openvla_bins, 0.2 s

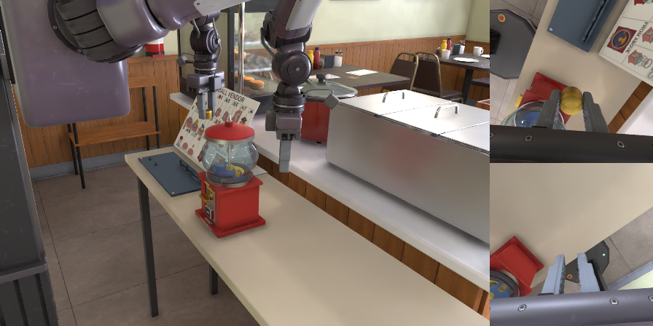R 84 3 900, -4 93 36, -3 36 -93, 16. L -111 -145 1227, -1 92 39, 61 -31 73, 29. Base. Camera 618, 1 -92 -39

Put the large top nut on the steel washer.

128 128 128 128 128 128 37 145 120 96 129 107 120 1 128 128 128
